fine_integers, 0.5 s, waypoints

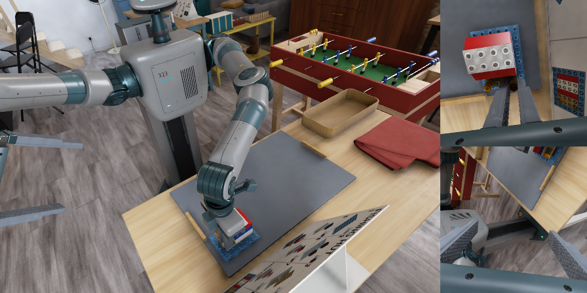R 510 -444 386, -33 66 -67, 23 -63 -74, 128. L 672 -189 72, 0 0 -100, 100 -1 0, 14. Camera 989 -353 732, -66 38 -65, 57 82 -10
51001,-44431,38594,-22817,-4480,2731,12800,67157,-18926,7189,-22329,-22068,-1,1444

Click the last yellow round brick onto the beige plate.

51010,-44377,38611,-22819,-4482,2731,12800,67199,-18779,6613,-22336,-22099,-12,40
